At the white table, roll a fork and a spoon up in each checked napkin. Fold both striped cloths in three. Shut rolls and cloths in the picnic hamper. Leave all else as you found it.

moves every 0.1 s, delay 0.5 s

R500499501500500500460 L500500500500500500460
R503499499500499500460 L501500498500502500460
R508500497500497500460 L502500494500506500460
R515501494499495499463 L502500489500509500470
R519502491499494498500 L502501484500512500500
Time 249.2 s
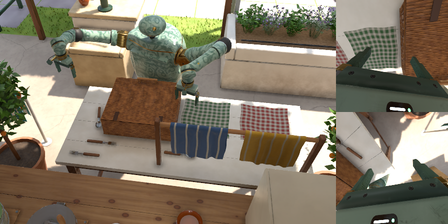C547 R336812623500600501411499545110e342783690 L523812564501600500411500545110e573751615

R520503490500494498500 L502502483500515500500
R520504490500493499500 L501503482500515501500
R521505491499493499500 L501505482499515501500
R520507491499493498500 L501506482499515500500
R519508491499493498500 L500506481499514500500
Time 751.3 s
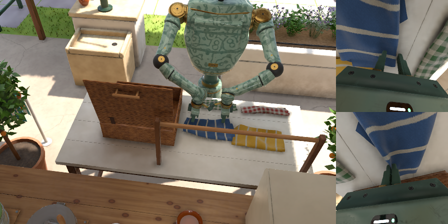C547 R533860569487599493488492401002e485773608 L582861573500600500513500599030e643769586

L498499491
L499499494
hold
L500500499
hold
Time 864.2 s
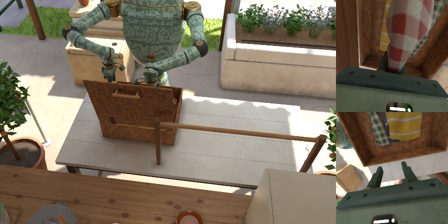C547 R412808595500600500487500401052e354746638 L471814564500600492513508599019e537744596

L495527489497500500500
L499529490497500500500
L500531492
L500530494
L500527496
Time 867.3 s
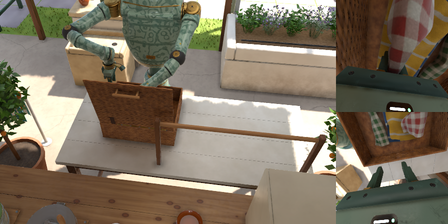C547 R412808595500600500487500401052e354746638 L456850559499600490512510599019e508766607

L501508507
L501505503501500500500
L500503502
hold
hold
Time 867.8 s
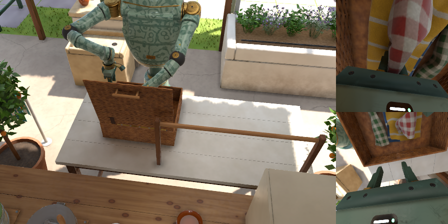C547 R412808595500600500487500401052e354746638 L457855566500600497513503599019e508769608

hold
L501503500
L501506501
L500504501
hold
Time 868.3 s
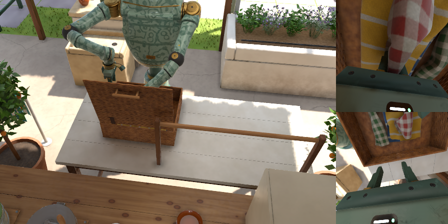C547 R412808595500600500487500401052e354746638 L457859568500600500513500599019e507771609

hold
L501500500500501500510
L501500500500501500508
hold
L500499501
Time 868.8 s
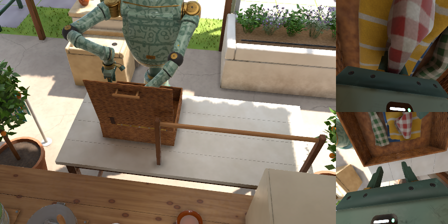C547 R412808595500600500487500401052e354746638 L457860569500600500513500599019e506771610

hold
hold
hold
hold
L500500500500500500511
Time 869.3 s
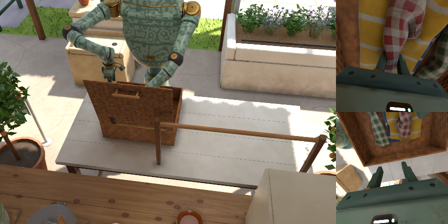C547 R412808595500600500487500401052e354746638 L457861569500600500514500599027e506772610

hold
hold
hold
hold
hold
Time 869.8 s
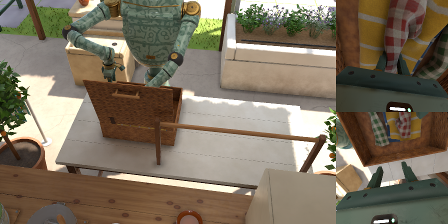C547 R412808595500600500487500401052e354746638 L457860569500600500514500599028e506771610

L500496501500499500516
L500493501
hold
L500498501
hold
hold
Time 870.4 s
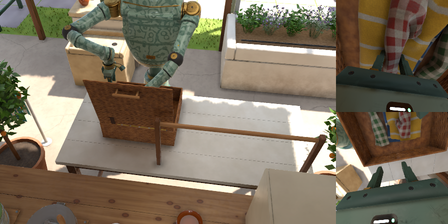C547 R412808595500600500487500401052e354746638 L457860569500600500513500599038e506772610

hold
hold
L500492500
L500483499
L501475499500500501500
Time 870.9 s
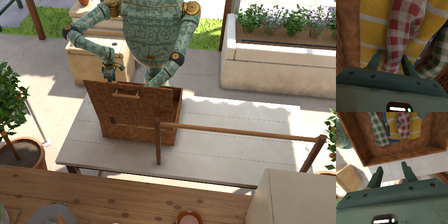C547 R412808595500600500487500401052e354746638 L457859569500600500513500599054e508771609

L501469500
L503467502e518480486
L506467503
L509469505
L512470506
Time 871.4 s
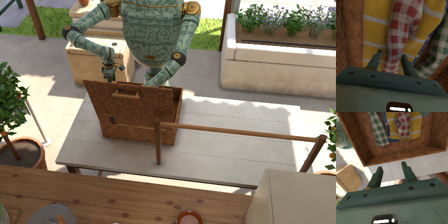C547 R412808595500600500487500401052e354746638 L457854569500600500513500599054e510769608

L514470506
L515470506
L517472507
L518473507
L520474506
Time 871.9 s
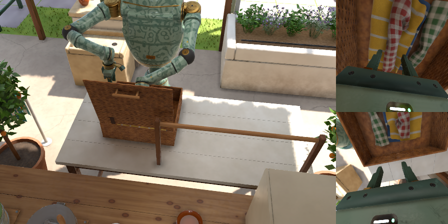C547 R412808595500600500487500401052e354746638 L459838570499600499512501599054e521759601

L521475506
L522478506
L521481505
L517486504
L511491503
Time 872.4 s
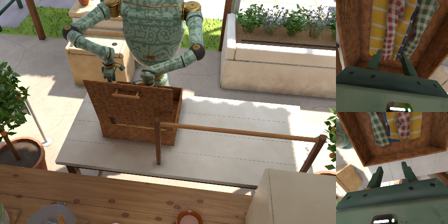C547 R412808595500600500487500401052e354746638 L469821573499600499512501599054e535750597

L505496502
L501498501500501499500
hold
hold
hold
